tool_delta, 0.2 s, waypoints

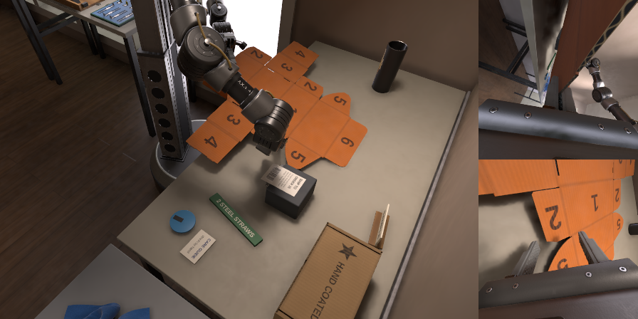R 124 794 771, 17 73 66, 54 -63 56, 70. L -14 781 1167, 25 15 -96, 15 -98 -11, 3. Base. Camera 884, 1 76 65, 100 -1 0

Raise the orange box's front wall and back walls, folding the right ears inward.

R499495519500500500500 L496516495501500498498 B500500500
